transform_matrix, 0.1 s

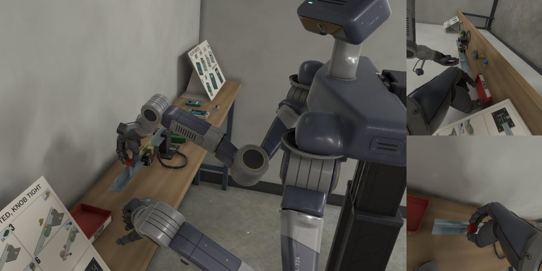R 600 -41 136, -1 1 -100, 90 -44 -1, 19, tips 16 29 124, 24 62 125, 6 63 124, -10 40 61, -21 40 56. L 479 248 114, 71 0 -71, -2 100 -2, 20, tips 15 -22 124, 15 -71 125, 7 -44 74, -10 -40 66, -21 -39 59. Base. Camera 157 867 721, 20 -88 -44, -97 -24 5
right matrix: 0.439 0.898 -0.010 0.600 0.898 -0.439 0.006 -0.041 0.001 -0.011 -1.000 0.136; gripper: 0.019; thumb: 0.016 0.029 0.124; index: 0.024 0.062 0.125; middle: 0.006 0.063 0.124; ring: -0.010 0.040 0.061; little: -0.021 0.040 0.056
left matrix: -0.705 -0.020 0.708 0.479 -0.031 1.000 -0.003 0.248 -0.708 -0.024 -0.706 0.114; gripper: 0.020; thumb: 0.015 -0.022 0.124; index: 0.015 -0.071 0.125; middle: 0.007 -0.044 0.074; ring: -0.010 -0.040 0.066; little: -0.021 -0.039 0.059
base: 0.000 0.000 0.000

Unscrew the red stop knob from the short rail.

right matrix: 0.019 1.000 -0.010 0.601 1.000 -0.019 0.004 -0.041 0.004 -0.010 -1.000 0.137; gripper: 0.004; thumb: 0.017 0.047 0.118; index: 0.022 0.053 0.122; middle: 0.006 0.057 0.122; ring: -0.010 0.040 0.059; little: -0.021 0.040 0.054
left matrix: -0.706 -0.020 0.708 0.479 -0.031 1.000 -0.003 0.248 -0.708 -0.024 -0.706 0.114; little: -0.022 -0.039 0.059
